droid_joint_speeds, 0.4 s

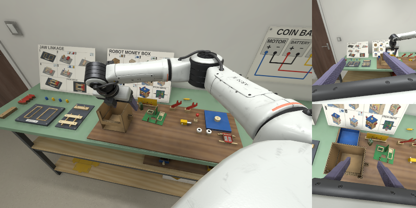R joints 86 30 -90 85 -122 95 105, 597 -242 144, 32 -38 -87, -77 -64 0, 92. L joints -38 44 66 131 -54 55 -40, 377 341 377, 78 -63 -7, -63 -78 4, 128. Torso joints 380. Base. Head -39 40. Camera 136 -53 558, 60 -48 -64, -63 -78 0

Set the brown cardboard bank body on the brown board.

[-0.07, 0.00, -0.03, -0.05, -0.05, -0.08, 0.00, 0.33, 0.00, 0.00, 0.00, 0.00, 0.00, 0.00, 0.00, 0.00, 0.000, 0.000, 0.000, 0.000, 0.00, 0.00]
